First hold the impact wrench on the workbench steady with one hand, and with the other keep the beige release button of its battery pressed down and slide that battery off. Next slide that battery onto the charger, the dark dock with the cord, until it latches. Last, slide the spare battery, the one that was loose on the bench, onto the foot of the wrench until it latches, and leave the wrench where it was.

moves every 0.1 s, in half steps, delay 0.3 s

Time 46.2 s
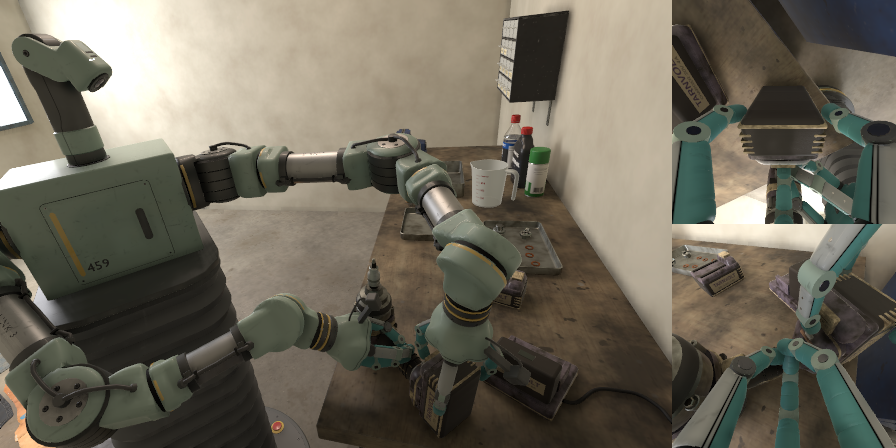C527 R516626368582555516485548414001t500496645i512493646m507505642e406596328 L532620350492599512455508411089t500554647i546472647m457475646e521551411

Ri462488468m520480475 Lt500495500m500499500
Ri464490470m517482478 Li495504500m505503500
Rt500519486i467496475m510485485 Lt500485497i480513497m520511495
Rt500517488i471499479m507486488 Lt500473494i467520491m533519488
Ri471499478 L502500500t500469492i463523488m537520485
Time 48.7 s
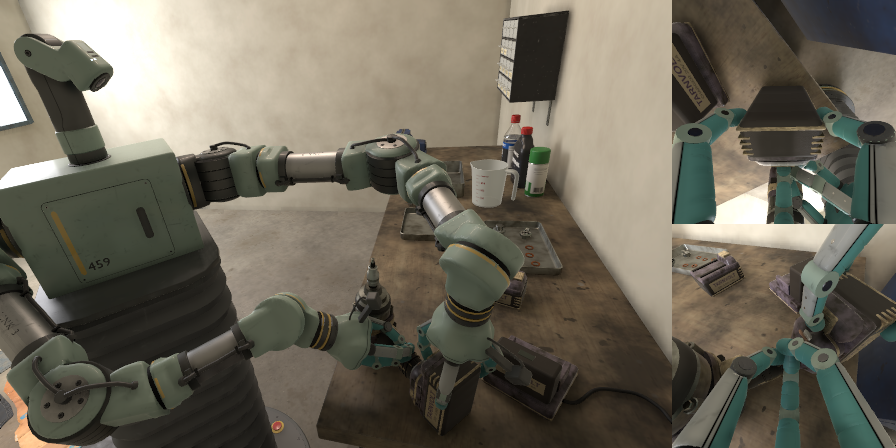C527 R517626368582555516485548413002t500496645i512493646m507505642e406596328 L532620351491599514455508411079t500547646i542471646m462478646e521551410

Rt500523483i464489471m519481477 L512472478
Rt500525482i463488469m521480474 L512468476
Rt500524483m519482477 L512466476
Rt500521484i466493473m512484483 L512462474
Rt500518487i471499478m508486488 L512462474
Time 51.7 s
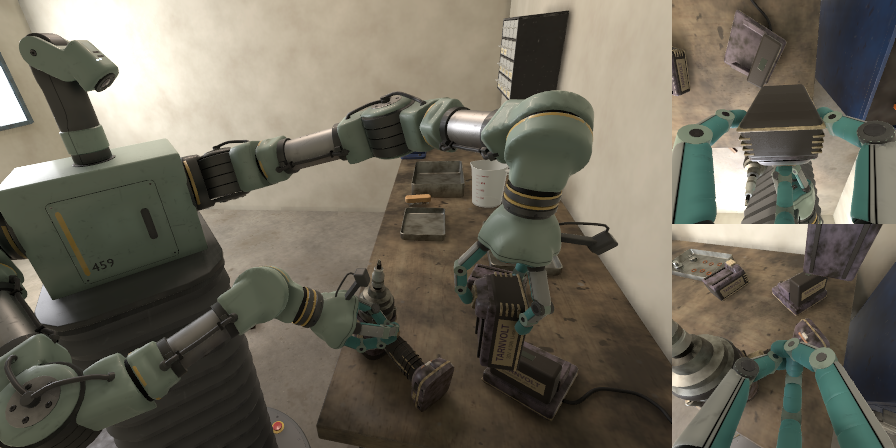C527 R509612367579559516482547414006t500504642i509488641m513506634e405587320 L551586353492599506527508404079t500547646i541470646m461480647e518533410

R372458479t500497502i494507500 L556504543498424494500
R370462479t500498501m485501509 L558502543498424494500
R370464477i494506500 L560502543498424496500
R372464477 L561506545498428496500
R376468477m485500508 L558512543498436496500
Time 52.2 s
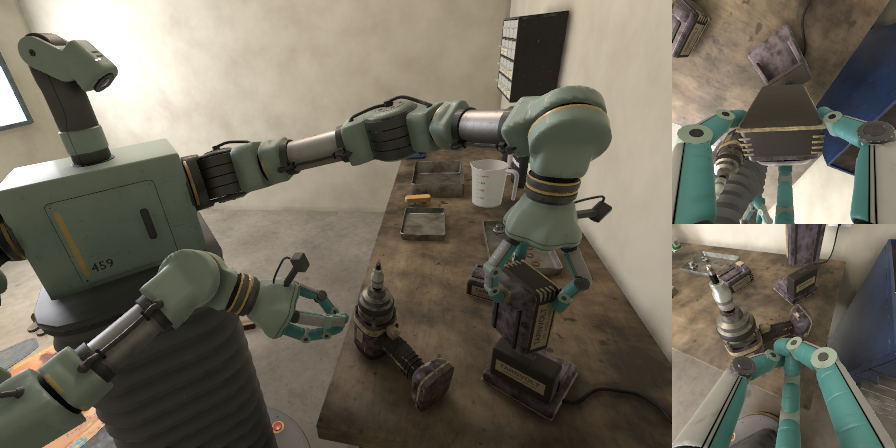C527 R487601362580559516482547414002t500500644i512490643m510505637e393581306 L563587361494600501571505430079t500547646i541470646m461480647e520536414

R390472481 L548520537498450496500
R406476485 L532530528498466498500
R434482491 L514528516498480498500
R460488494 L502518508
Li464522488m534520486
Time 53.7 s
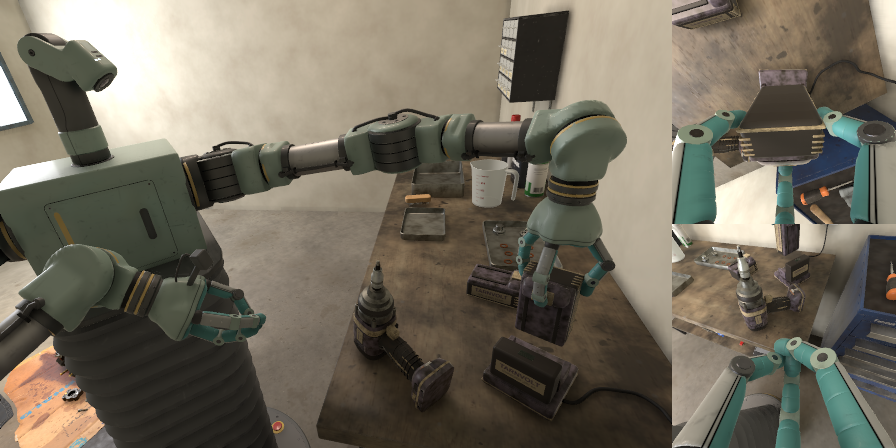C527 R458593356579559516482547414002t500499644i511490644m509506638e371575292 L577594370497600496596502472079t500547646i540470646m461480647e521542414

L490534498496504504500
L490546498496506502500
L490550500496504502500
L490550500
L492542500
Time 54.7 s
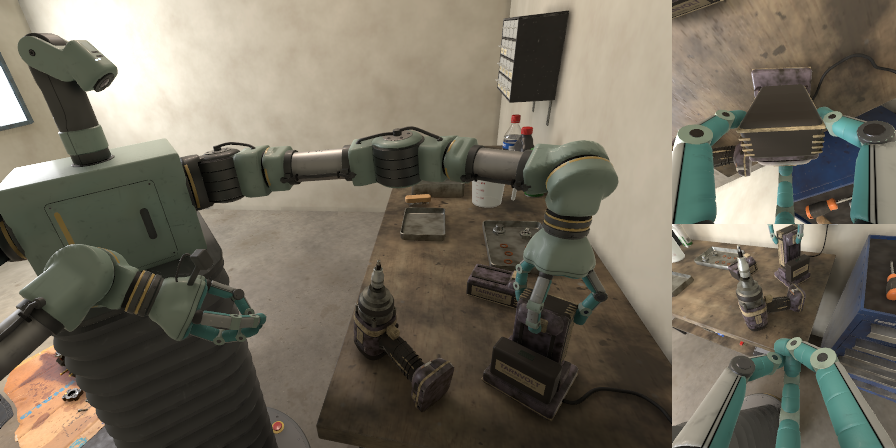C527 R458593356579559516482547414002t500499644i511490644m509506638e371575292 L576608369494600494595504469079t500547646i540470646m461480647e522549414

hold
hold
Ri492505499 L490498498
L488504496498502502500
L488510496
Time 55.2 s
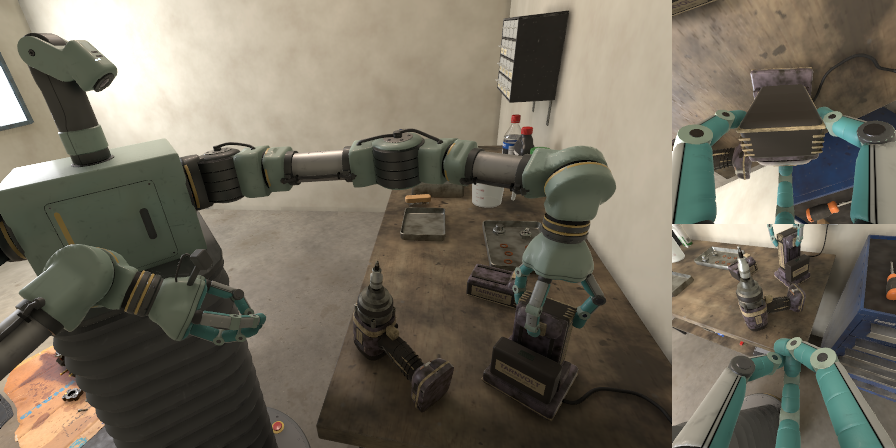C527 R458593356579559516482547414002t500499644i511490644m509506638e371575292 L576610369494600494595504469079t500547646i540470646m461480647e522550415

L490512500
L492514502
L492514504
L494516504
L494514504
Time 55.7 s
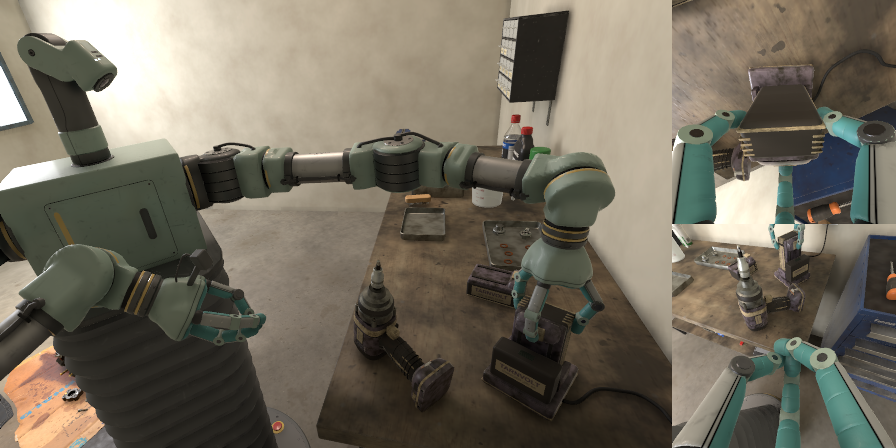C527 R458593356579559516482547414002t500499644i511490644m509506638e371575292 L576612368493600493595504468079t500547646i540470646m461480647e522551414

L494518504
L494524504
L496524504
hold
Li469526489m537518485
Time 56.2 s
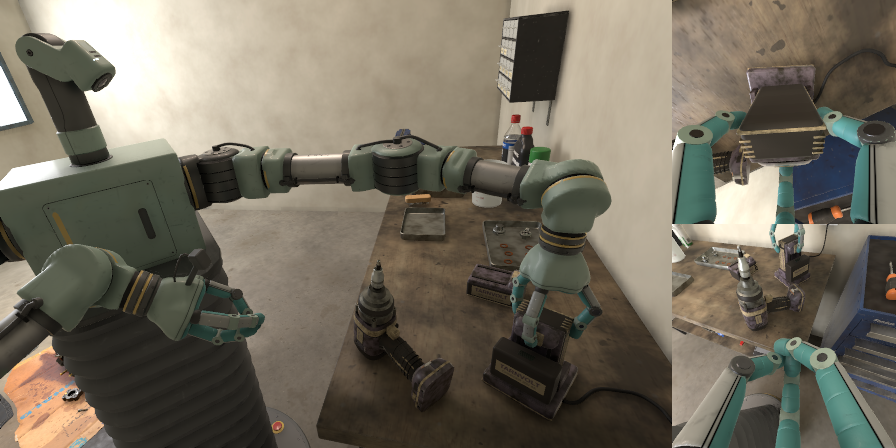C527 R457593356579559516482547414002t500499644i511490644m509506638e371575292 L575614368494600493595504468078t500547646i539469646m460481647e522553414

hold
R500498500
hold
Rm487500507 L498522504
hold
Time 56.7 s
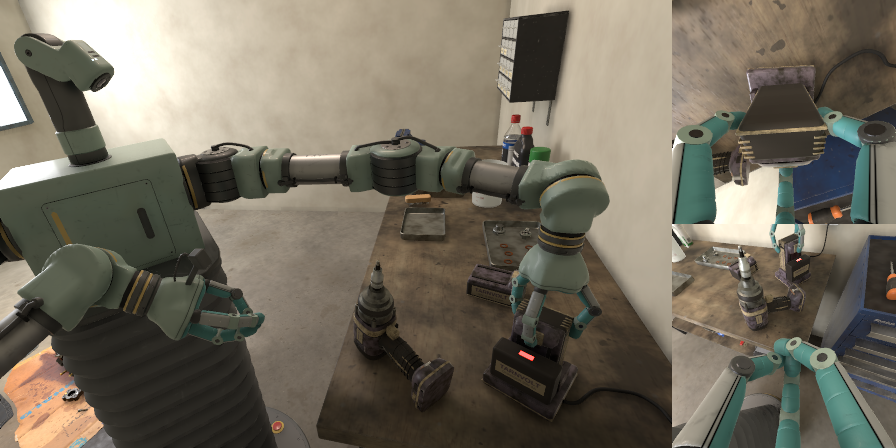C527 R457593357579559516482547414002t500499644i511490644m509506638e371575292 L575614368494600492595503469078t500547646i539469646m461481646e522553413

hold
hold
hold
hold
L494508504t500476495i471521492m531515489
L492500504500500500500t500490499i488510499m514507498
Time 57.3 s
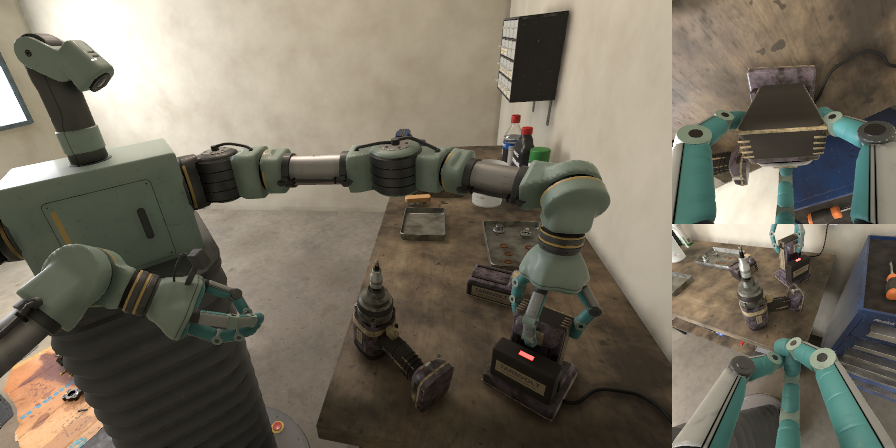C527 R457593356579559516482547414002t500499644i511490644m509506638e371575292 L575614368494600493595504469078t500547646i540469646m462481646e522553413

Ri491505499 L492496504t500501500i500500501m500500501
L492498504498500498500t500501500i501499500m499499500
L492500506490498492500t500502500i502499500m498499500
L488500506482496484500t500503500i503499500m498498500
L486500506474496478500t500510500i510498500m489492499
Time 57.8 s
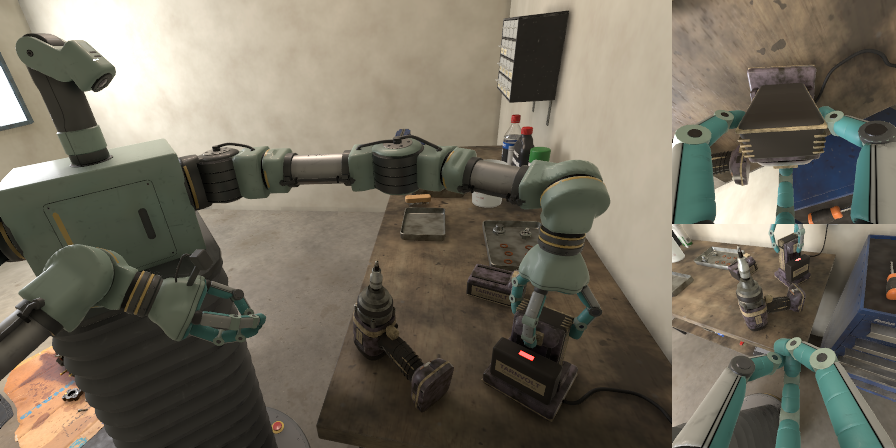C527 R458593356579559516482547414002t500499644i511490644m509506638e371575292 L575614368494600493595504469081t500549646i541468646m460480647e522553415

L484500506470494474500t500511501i509500501m490492500
L484498506468494472500t500506500i505503500m493494500
L484498504468494474500t500501500
L488496502476496480500t500498500i500503500
L490496500t500496500
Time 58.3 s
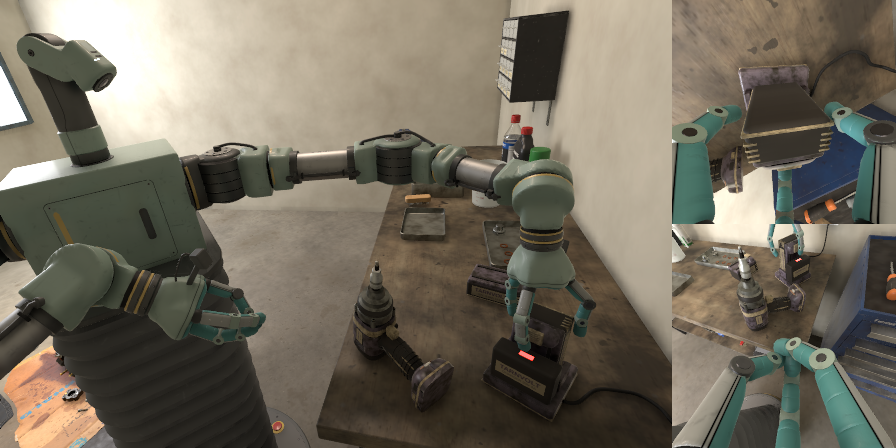C527 R457593357579559516482547414002t500498644i511489644m509506638e371575292 L574615368506598480595489472102t500560647i550467647m450473647e523555431

hold
Lt500496500
Lt500496501
Lt500496501
Lt500498500i496503500m504502500
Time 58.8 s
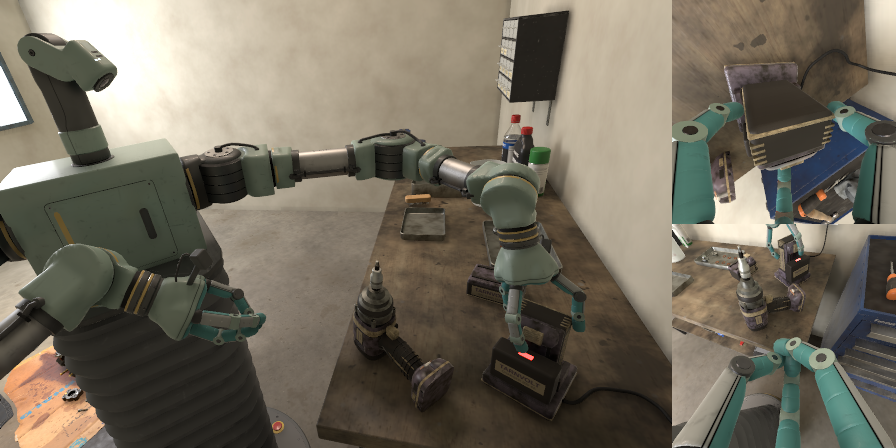C527 R458593356579559516482547414002t500498644i511489644m509506638e371575292 L573615368516594469594475476102t500560646i550471647m449471647e522557445

Lt500499500
Li496503500m504502500
Li500499500m504502500
Lm504502500
Rt500499501 Lm504502500
Lm504502500
Li500501500m504502500
Rt500499500 Lm504502500
Lm504502500
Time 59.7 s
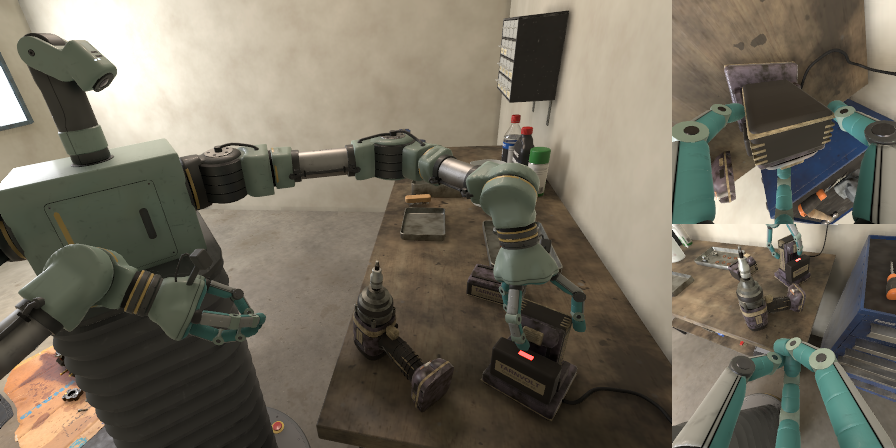C527 R457593356579559516482547414002t500498645i511490644m508506638e371575292 L573615368516594469594476476096t500562646i548471646m457475647e522557445

Lm504502500
Lm504502500
Lm504503500
Lm504503500
Lm505503500
Lt500491500i495503500m505503499
Lt500481500i483510499m515509496
Lt500472498i472516495m525514490
L498496498t500471497i470518494m528516488
L502494492i471519493m528517488
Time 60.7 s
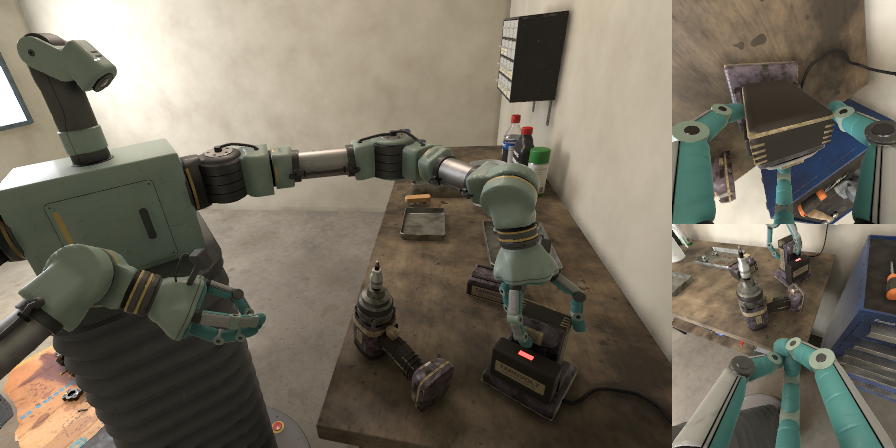C527 R457593356579559516482547414002t500498645i511489644m508506638e371575292 L573615368516594469594476476088t500561646i548472646m466480647e522557445

Rt500499500 L510494480t500476497i471521493
L518492468
L526492456
L529492448498502496500
L531494446t500479498i469522493m526520488
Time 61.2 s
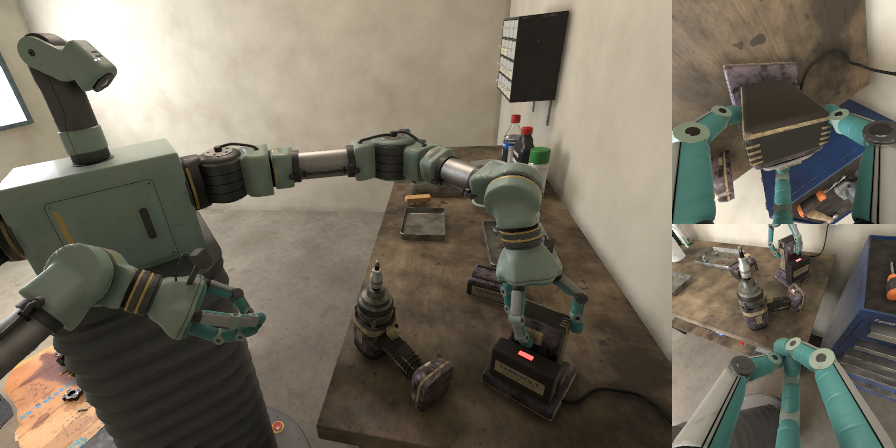C527 R457593357579559516482547414002t500498644i511489644m508506638e371575292 L574615367515594470594477476083t500554646i546471646m468478646e523557443

L529494448i469521493
L525496454
Ri490505498 L520496462
L514498472
L508498482
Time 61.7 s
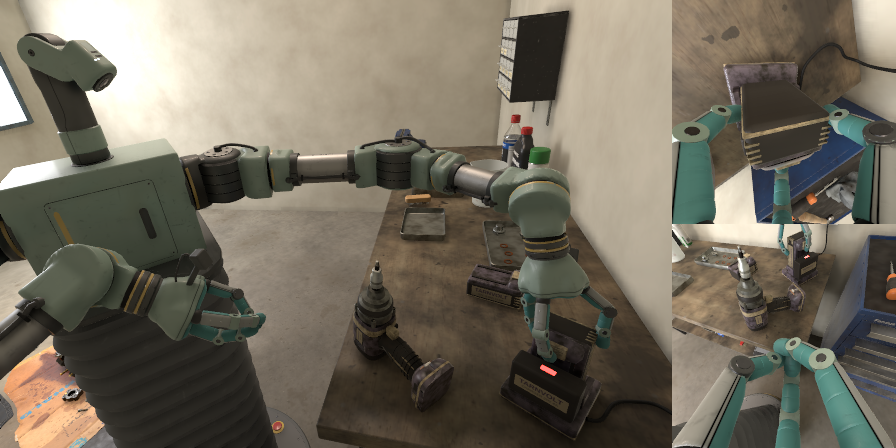C527 R457593356579559516482547414002t500498644i511489644m508506638e371575292 L579615358515594470594477475082t500554646i547471646m469478646e523557430

Li468520493
hold
Rt500498500
hold
Lt500484499i475516496m520515492
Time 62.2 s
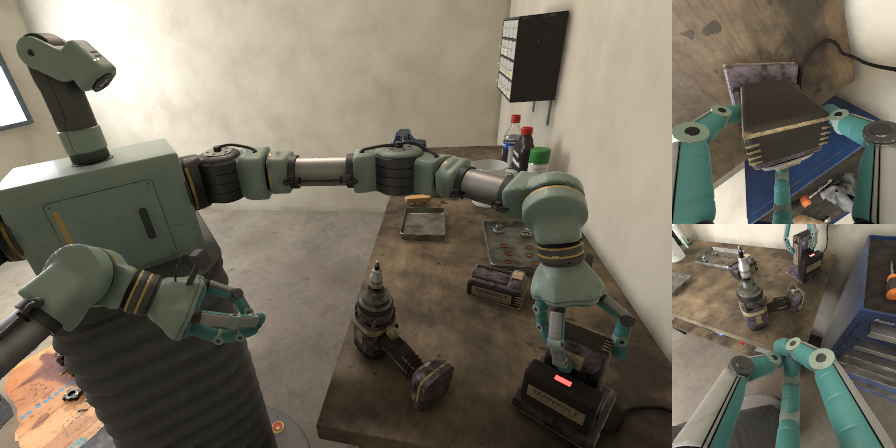C527 R457593356579559516482547414002t500498644i511489644m508506638e371575292 L582615354515594470594477475082t500554646i547470646m468478646e523558422

Rt500499501 L496496500498500498500t500495500i491505500m507505498
L494496502500500500500t500501500i501500500m499500500
L492496502t500502500i502499500m498499500
Lt500502500i502499500m498499500
Lt500503500i503498500m497498500
Lt500511500i510496500m482492500
Lt500513500i509497500m480491500
L496492504t500507501i504500500
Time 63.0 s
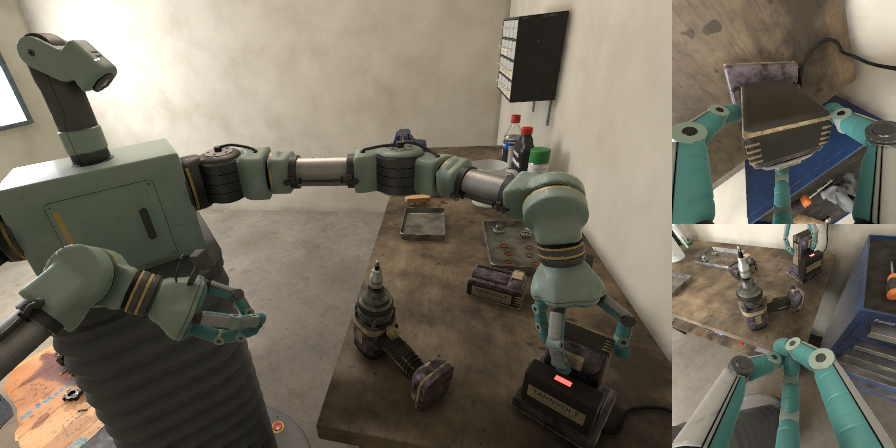C527 R458593356579559516482547414002t500498645i511489644m508506638e371575292 L582615354515594470594477475089t500558645i549469646m466477646e523557422

Rm488501506 L496478504t500498501i499502500m492497500
L496456506500498500500t500495501
L494426508500496500500t500496500
L494406520498488502500
L497410552496470506500
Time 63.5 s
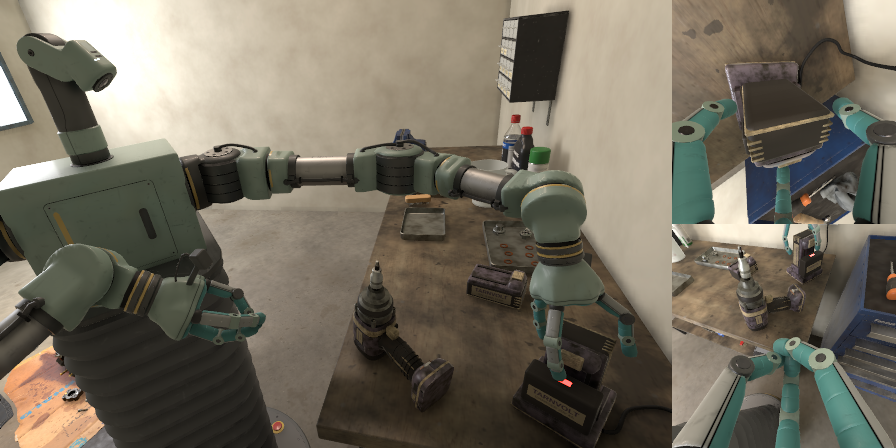C527 R457593356579559516482547414002t500498645i511489644m508506638e371575292 L581614354515594470594477475114t500567647i556467646m446468647e523557423

L503428586492450508500
L507460612490434512500
L511486618486424512500
L511504612484422514500
Rt500498500 L509516606484422512500
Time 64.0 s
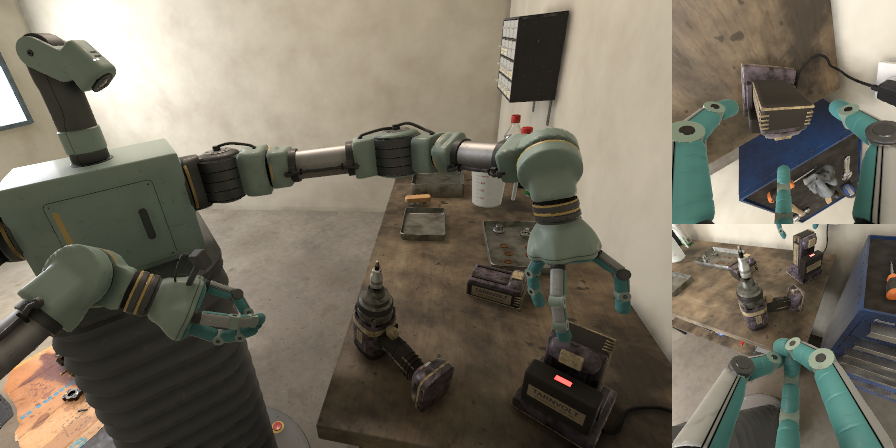C527 R457593356579559516482547414002t500498645i511489644m508506638e371575292 L582599362517594470597479491113t500564646i556468646m445468647e523551430

L509520598482422512500
L507520596482422512500
L509522594480422512500
L507522594478422512500
L509524596478422512500
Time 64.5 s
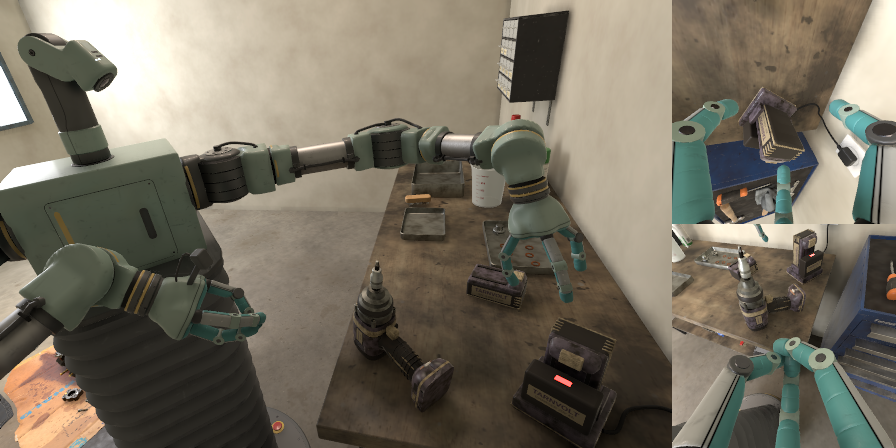C527 R457593357579559516482547414002t500498644i511489644m508506638e371575292 L584601383525593471590489543113t500564646i556468646m445468647e521553450

L509526598476424512500
L509526602476424512500
L511528606474424510500
Rt500498501 L511530610474428510500
L511536608476436508500
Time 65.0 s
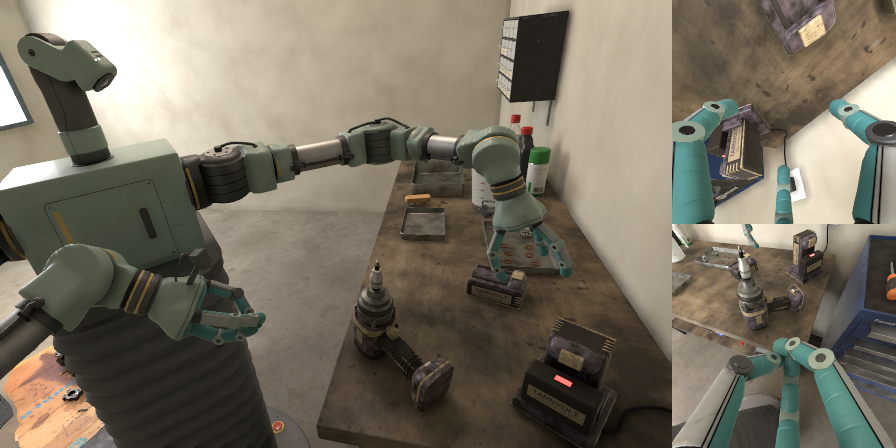C527 R457593357579559516482547414002t500498644i511489644m508506638e371575292 L587606402532591473556505582113t500564646i556468646m445468647e517555465

L513542586482452506500
L511548558488468504500
L508538528
hold
hold
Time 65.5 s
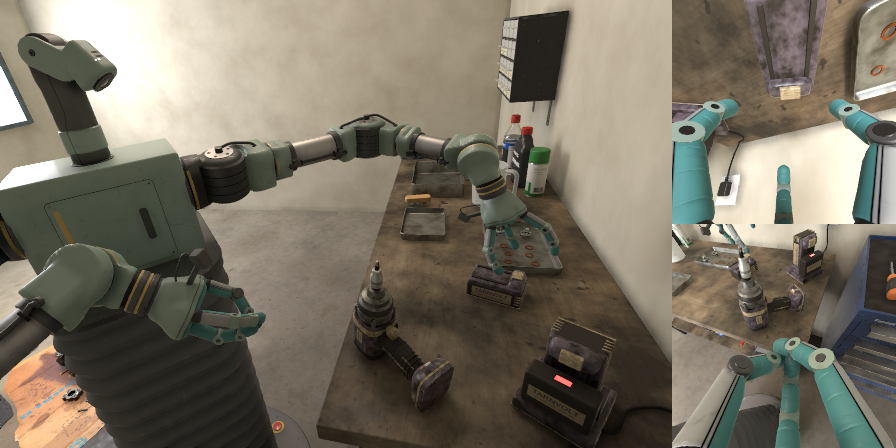C527 R457593357579559516482547414002t500497644i511489644m508506638e371575292 L590614421538589474516521596113t500564646i556468646m445468647e510554478

L496498502500498500500
hold
hold
hold
L502518496
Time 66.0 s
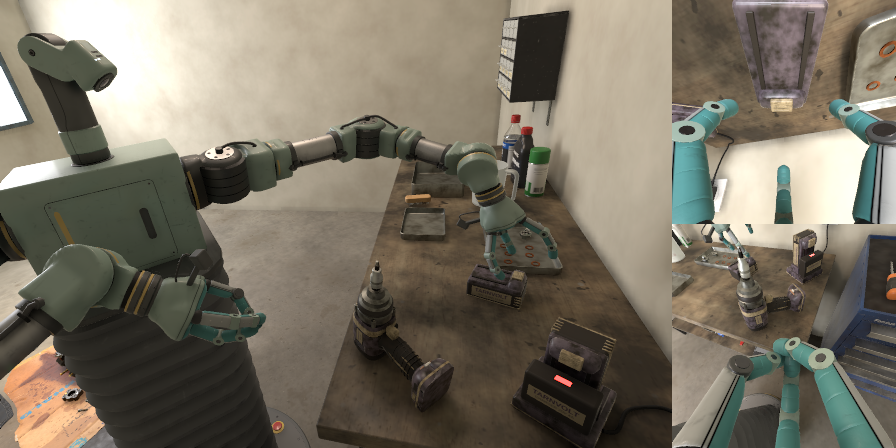C527 R457593356579559516482547414002t500497644i511489644m508506638e371575292 L591618424539588474511523597113t500564646i556468646m445468647e510554479

L508542490
Ri491506499 L514566486500502500500
L518576486
L516572486
L512562490498500498500
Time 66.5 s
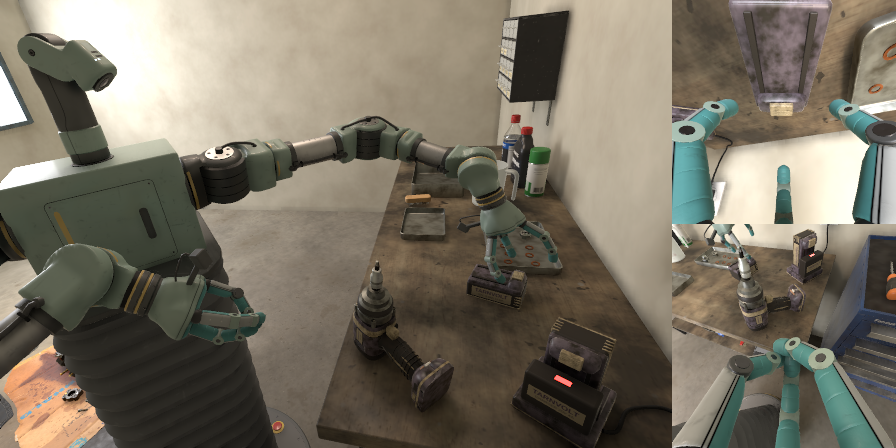C527 R457593357579559516482547414002t500497644i511489644m508506638e371575292 L591621423539589475511523597113t500564646i556468646m445468647e511555478

L506538494
hold
hold
L498498500
hold
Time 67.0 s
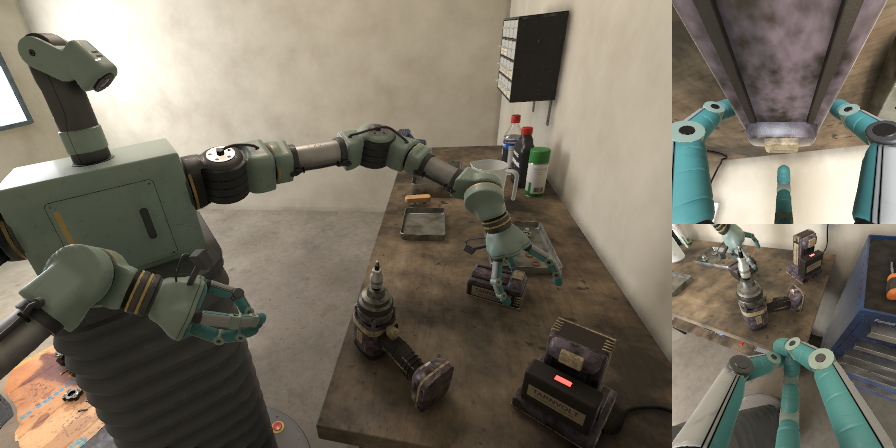C527 R458593356579559516482547414002t500497644i511489644m508506638e371575292 L595634421539588474511524596113t500564646i556468646m445468647e514558471

hold
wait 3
L492494500
L492492502
hold
hold
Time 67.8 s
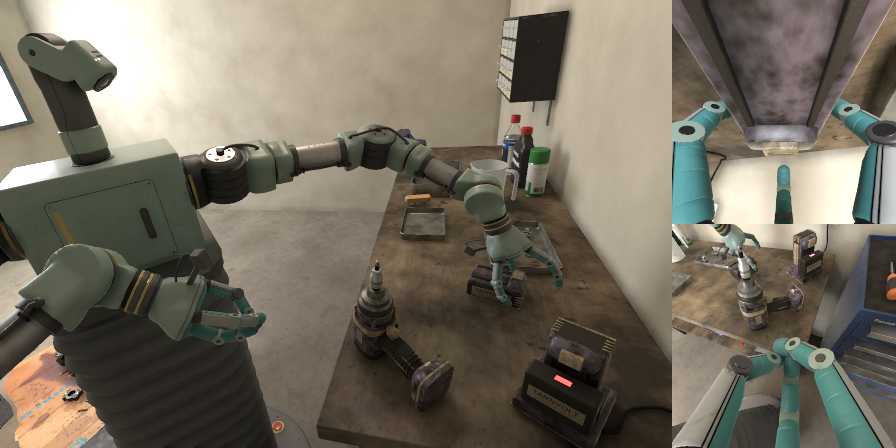C527 R457593356579559516482547414002t500497644i511489644m508506638e371575292 L595635421539588474511524596113t500564646i556468646m445468647e514558471

hold
hold
Lt500493500i493504500m506504500
Lt500489500i489506500m510506500
L496496500t500490500i489506500m510506500
Lt500493500i491506500m510506500
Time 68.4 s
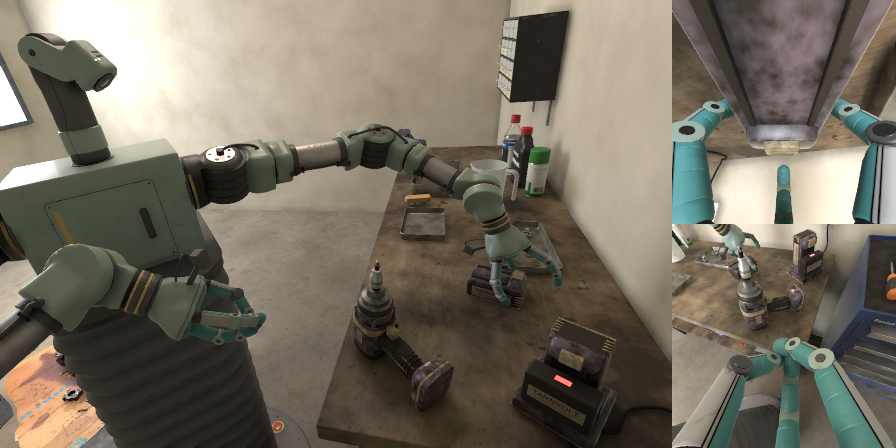C527 R457593357579559516482547414002t500497644i511489644m508506638e371575292 L594634421539588474511524596112t500564646i556468646m445468647e514558471

Lt500496500i500501500m504503500
Lt500500501i501499500m504502500
Lt500497500i487508499m511507498
Lt500485498i471517494m525515493
Lt500474495i461523487m534520487
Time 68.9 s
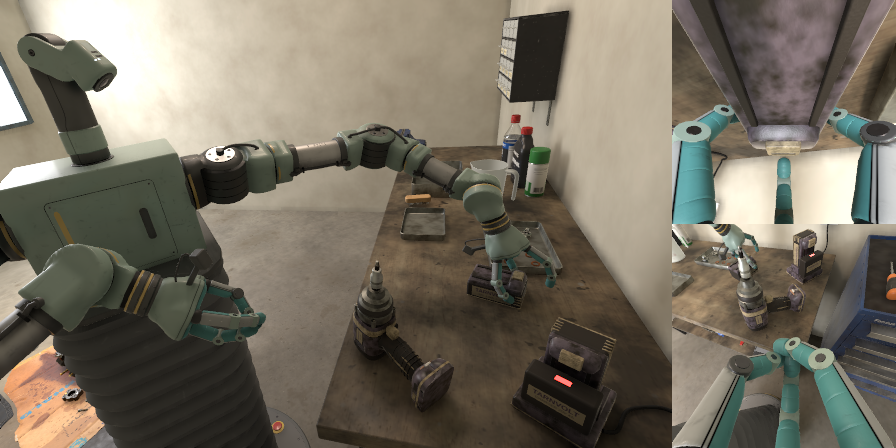C527 R457593356579559516482547414002t500497644i511489644m508506638e371575292 L594635421539588474511524596088t500552647i546473647m457475647e514558471

Lt500476496i469521490m522512492
L496488500t500475495i475524491m509505497
L494476500500500502500t500483498i490523496m492495506
L492460502502500504500t500487499i496522498m487493507
L490442504504500508500t500491500i497519499m487492506
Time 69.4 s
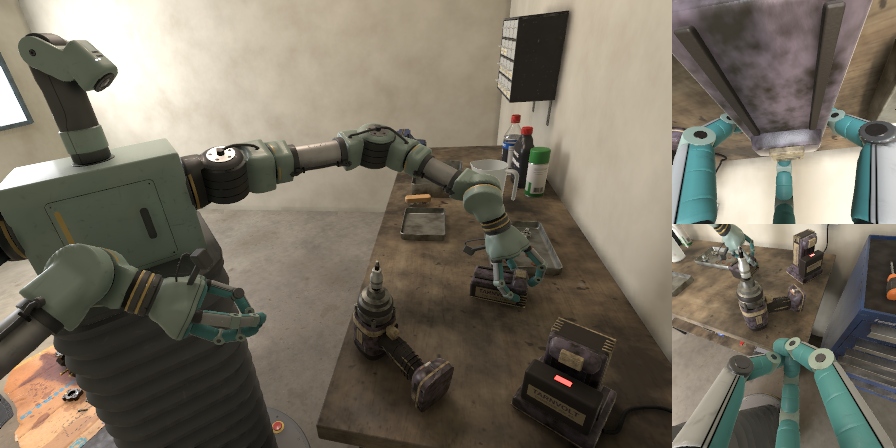C527 R458593357579559516482547414002t500497644i511489644m508506638e371575292 L595635421539588474512523597057t500551646i534470646m488493637e514558471

L488428506510500514500t500492500i497515499m489494503
L486416508516500524500t500493500i495511499m492495502
L476420514518500528500t500494500i494508499m494496501
L462434522518500530500t500493499m497498500
L446454533516500524500t500488499i489511498m502501499
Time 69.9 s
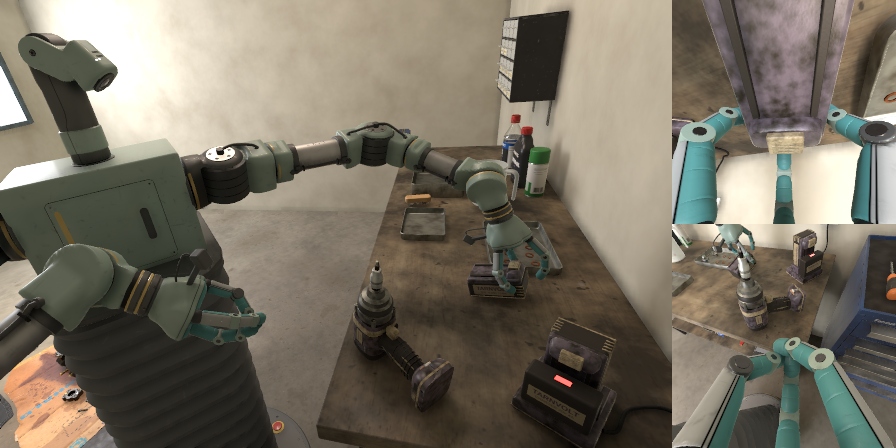C527 R457593357579559516482547414002t500497644i511489644m508506638e371575292 L593627422535591477510521597073t500553647i541475647m473485645e514557472

L434474541512500518500t500484498i485514496m508505497
L429486547508500512500t500483498i483515496m509505498
L427496549t500487499i486515497m505503499
Re502504502 L427502549504500506500t500491499i491516497m498499501e467496558
L431506547t500494500i494514499m494496502
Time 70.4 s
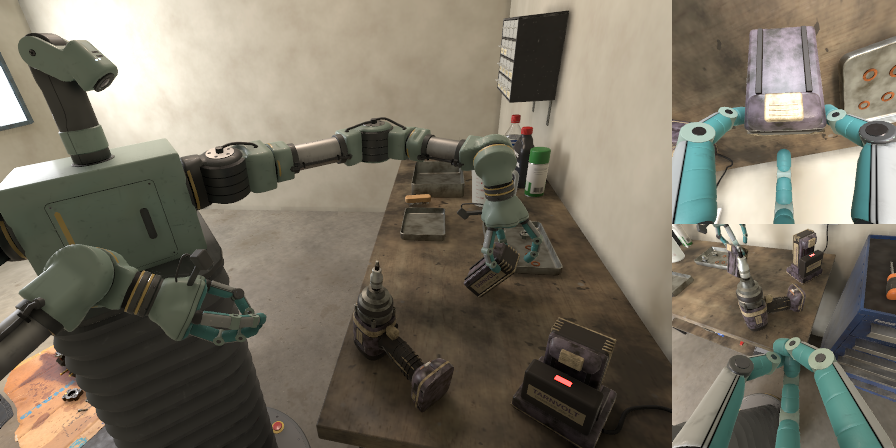C527 R458593356579559516482547414002t500497644i511489644m508506638e371575292 L586618427520597486508512599071t500552647i541473647m474485644e514555472

L438506543t500495500i494512499m492496502
L448506537t500496500i494510499m493496501
L460502526i494508499m495497501
Lt500494500i494509499m499499500
L486498510t500491499i491512498m503502499
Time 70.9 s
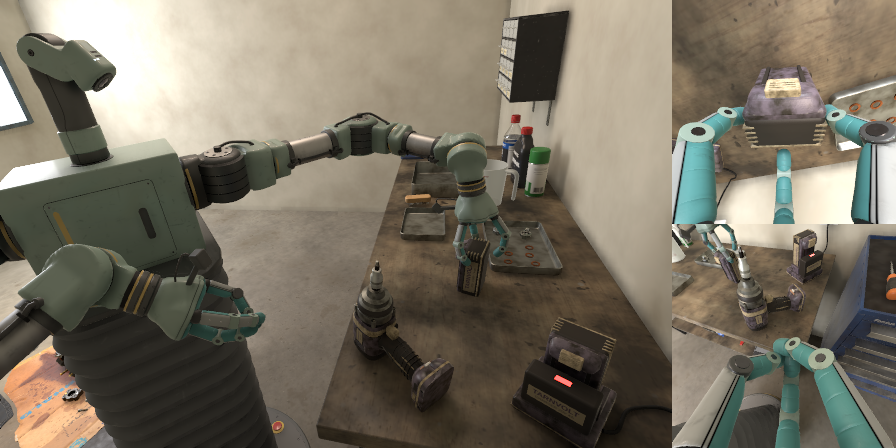C527 R457593357579559516482547414002t500497644i511489644m508506638e371575292 L572618435518598489507510599074t500552647i542474647m471483645e507554484

L494498504t500489499i489514498m506503499
Lt500490499
Lt500492500i491514498m501501500
L498500500t500494500i492508499m499499500
L502500498t500498500i497504500m499499500
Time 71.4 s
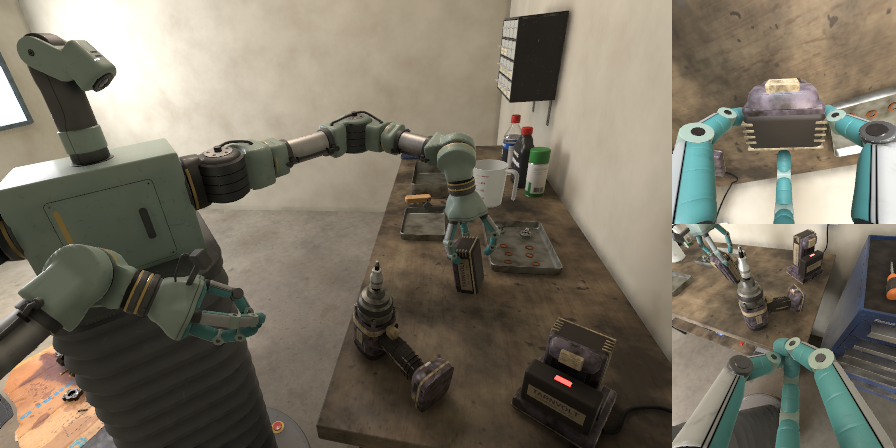C527 R457593356579559516482547414002t500497644i511489644m508506638e371575292 L569619438517598488507510599073t500551646i541473647m472484645e503553489

L510500494t500501500i501500500
L514500490t500502500i502500500m498499500
L518500488t500503500i503499500m497498500
hold
L506496494t500501500m498499500
Lt500498500
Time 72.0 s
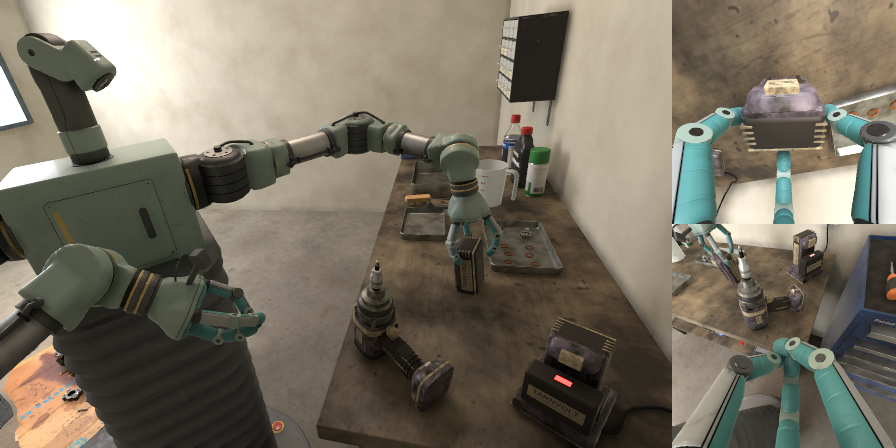C527 R457593357579559516482547414002t500497644i511489644m508506638e371575292 L570619437517598489507510599077t500553647i543471647m471483645e504553487

Lt500496500i499502500m491495501
Li499503500m488494501
hold
Lt500500501i501502500m504502501
Lt500501500m504502501
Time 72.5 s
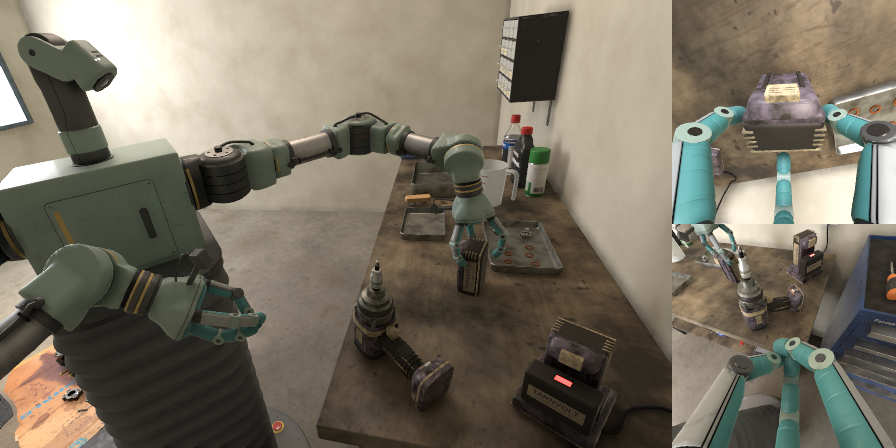C527 R457593357579559516482547414002t500497644i511489644m508506638e371575292 L572619436517598489507510599082t500553647i544472647m465479646e506554486

Lt500499500m504502500
Lt500500499m504503500
Lm505503500
hold
Lm505503500
Lm505503500
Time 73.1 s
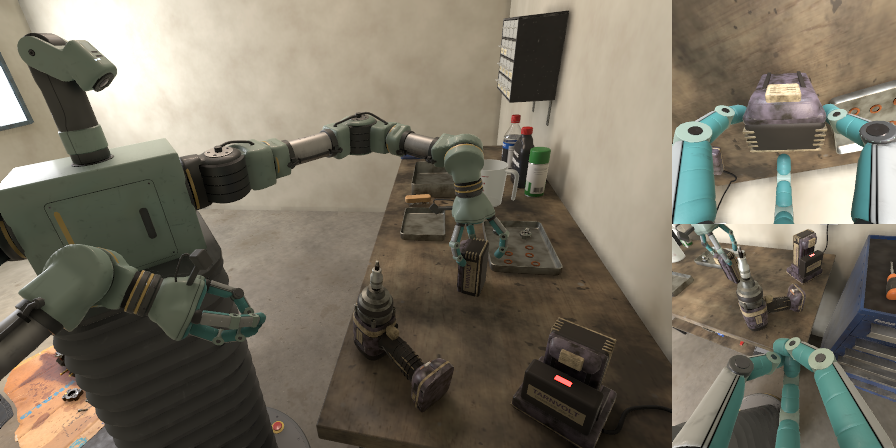C527 R457593356579559516482547414002t500497644i511489644m508506638e371575292 L572619436517598489507510599083t500554647i545473647m464479647e506554485

Lm505503500
Ri490506499 Lm505503500
Lm505503500
Lm505503500
Lm505503500
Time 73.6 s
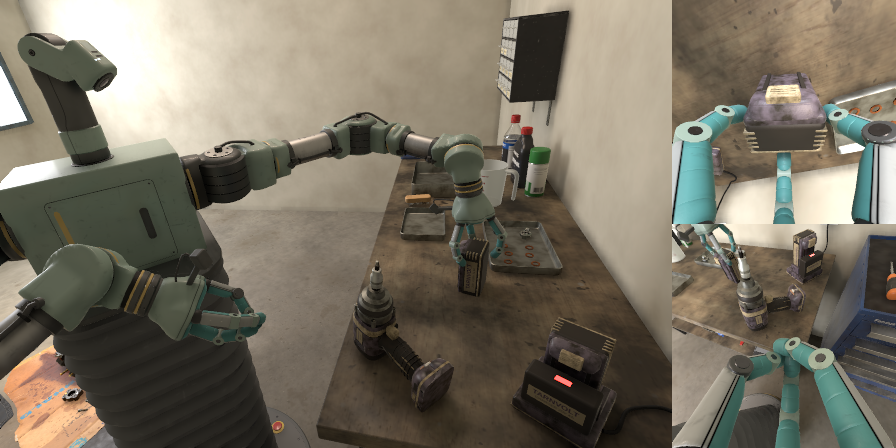C527 R457593356579559516482547414002t500497644i511489644m508506638e371575292 L572619436517598488507510599077t500554646i545473647m471484647e506554485

Lm505503500
Lm505503500
Lm502501500
Lt500488499i487508498m512507494
Lt500476497i473516494m523513486
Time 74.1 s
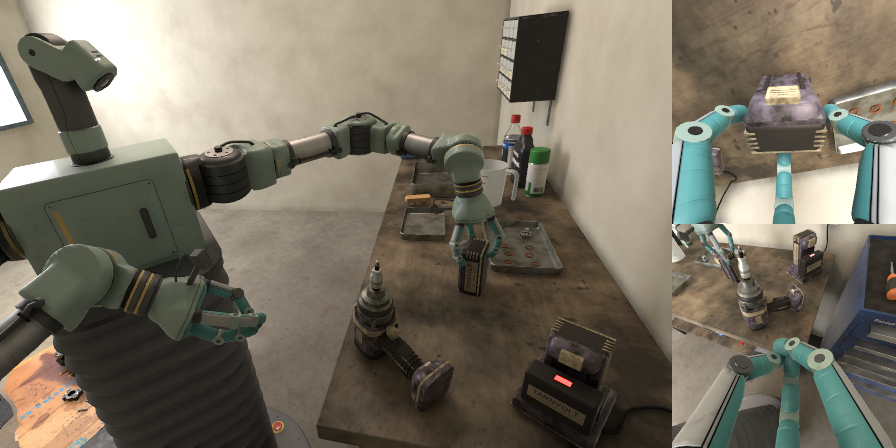C527 R457593356579559516482547414002t500497644i511489645m508506638e371575292 L572619436517598488507510599072t500554646i545473647m478488647e506554486

Lt500467493i462522487m532519476
Lm531518478
Li464523487m529518479
L498496502i464524487
Lt500471494
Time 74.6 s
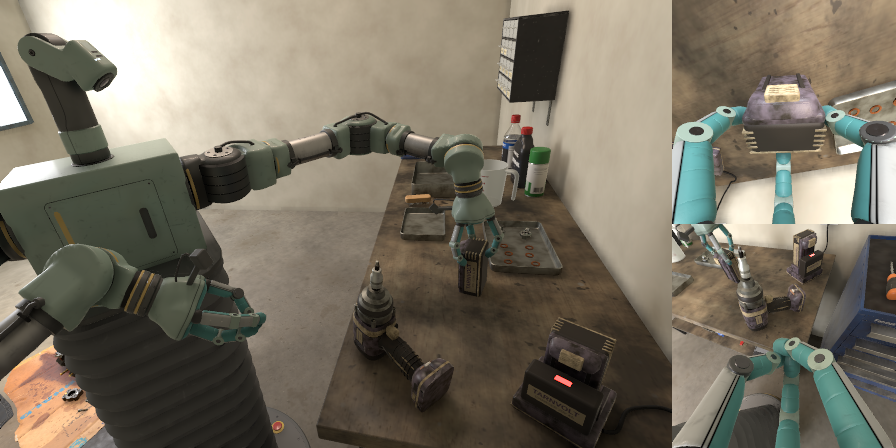C527 R457593357579559516482547414002t500497644i511489645m508506638e371575292 L572619436517598489507510599065t500550646i542474646m483489645e506554486

hold
hold
Rm489501506
hold
hold
Rt500498501
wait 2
L498478502
L496458500
L492430488500502500500
L484410468500504500500i464524487m528518481
L471400432502508502500
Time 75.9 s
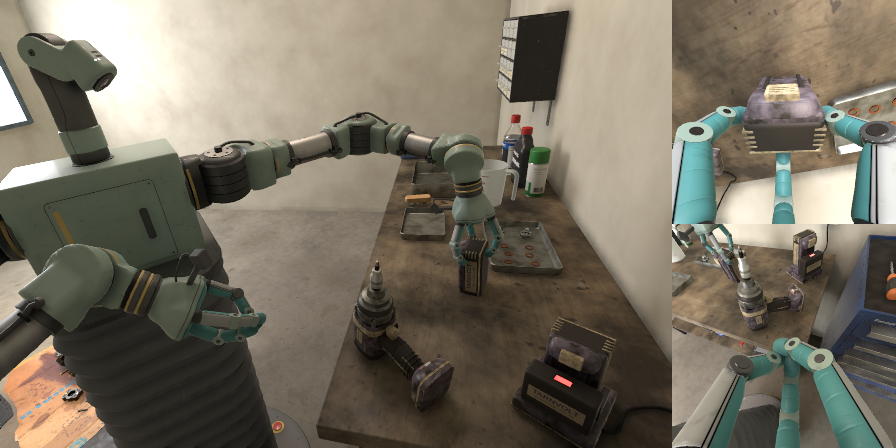C527 R458593357579559516482547414002t500497644i511489645m507506638e371575292 L572619436517598489507510599064t500550646i543474646m483489645e506554485

L461406400504512502500
L453418373506516504500
L448432359506518504500
L446444353506518506500
L444450351506520506500
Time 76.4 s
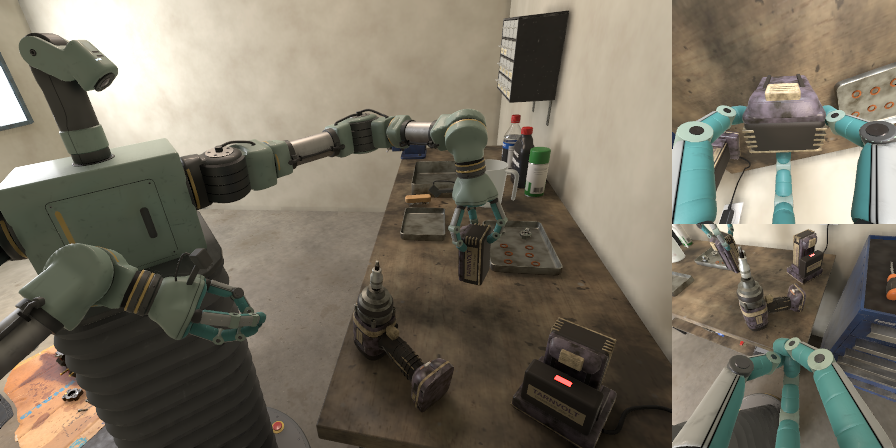C527 R457593357579559516482547414002t500497644i511489645m507506638e371575292 L568603426516598489511509599064t500551646i543475646m483490645e508552483

Re502500500 L442458351508522506500e549498375
L442464349508522506500e543492368
L442470347508522508500e534486364
L442474347506522508500
L442480345506522508500t500470493m527517482
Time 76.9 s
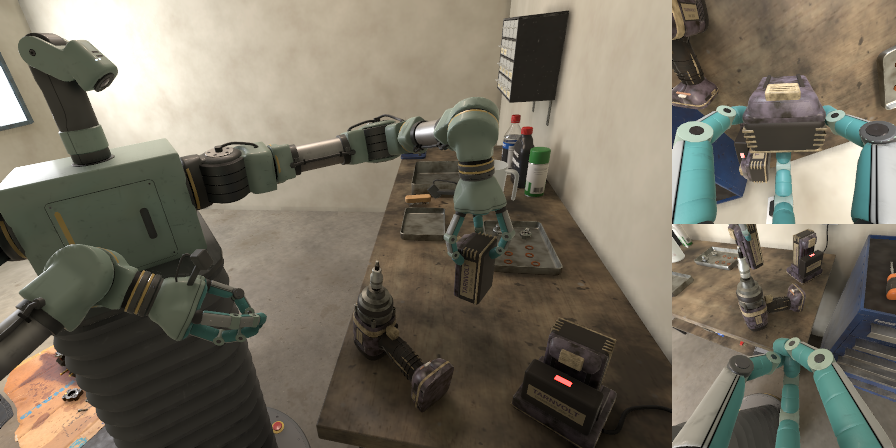C527 R458593356579559516482547414002t500497644i511489645m507506638e371575292 L559594397511599492524505597064t500551646i543475646m483490645e517554464

L440488347506520508500
L440494347506518506500
L442502351506516506500
L444508365504514504500
L451514385502512504500
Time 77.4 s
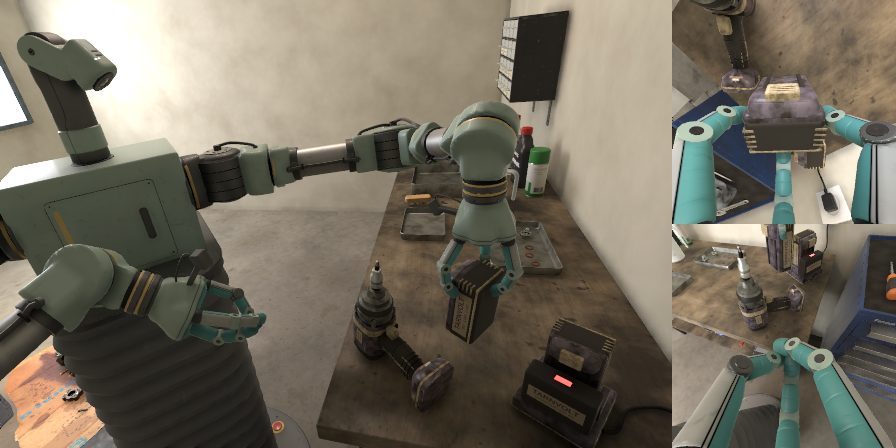C527 R458593356579559516482547414002t500497644i511489645m507506638e371575292 L549591367505600495538503593064t500551646i543475646m483489645e523551437

L457524424
L468530462500506502500
L478524490
L488512502
L494500504500500500500
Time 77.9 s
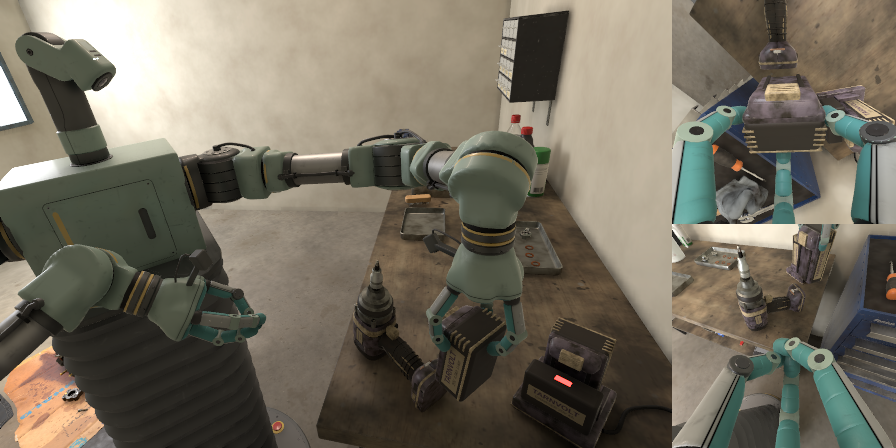C527 R457593356579559516482547414002t500497644i511489645m507506638e371575292 L540595343502600497545502589064t500551646i543474646m483489645e522551413

hold
hold
L492504504
L490518508502500500500
L488536512i464524487m526517483
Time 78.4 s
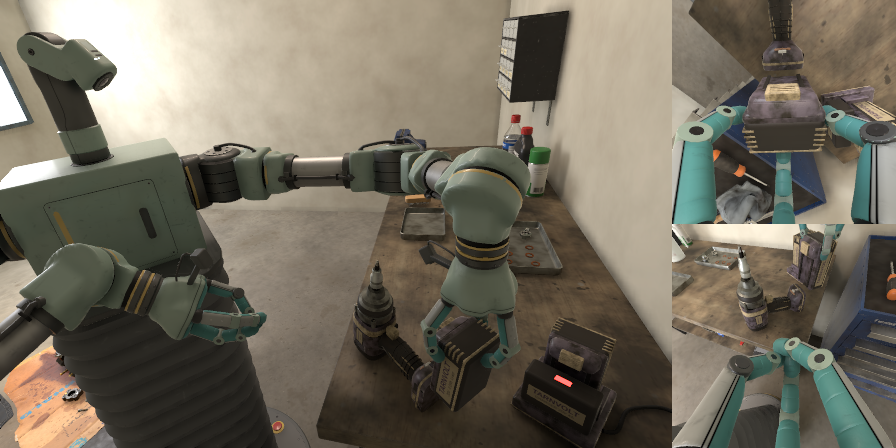C527 R458593357579559516482547414002t500497644i511489645m507506638e371575292 L539599343501600497546502589064t500551646i543474646m483489645e521554412

L488546512
L488552512502500500500
L488556510
L488554510
L490550510
